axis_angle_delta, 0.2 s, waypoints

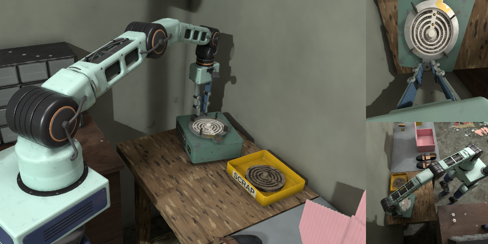R 721 107 112, 0 1 -100, -98 18 0, 25. Base. Camera -310 -622 792, 68 53 -51, 64 -77 5

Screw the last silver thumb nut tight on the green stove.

position: 0.1 -0.1 -0.1; rotation: -0.02 0.02 -1.00 28.5; gripper: 2.0
base: 0.0 0.0 0.0
